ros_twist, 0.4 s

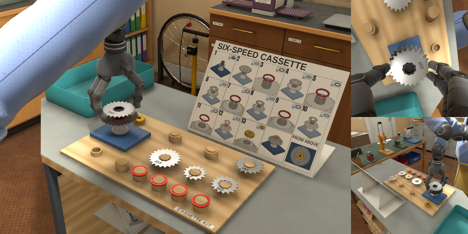R 704 -354 117, 0 1 -100, -69 72 1, 93, tips 0 -60 176, 15 56 178, -15 56 178. Base. Camera -315 -760 691, 85 19 -49, 23 -97 1

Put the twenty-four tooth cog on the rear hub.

twist: {linear: {x: 0.000, y: -0.001, z: -0.016}, angular: {x: -0.03, y: 0.03, z: 0.00}}
gripper: {position: 0.078}
thumb: {thumb_x: 0.000, thumb_y: 0.000, thumb_z: 0.000}
index: {index_x: 0.000, index_y: 0.000, index_z: 0.000}
middle: {middle_x: 0.000, middle_y: 0.000, middle_z: 0.000}
cmd_vel: {linear: {x: 0.000, y: 0.000}, angular: {z: 0.000}}
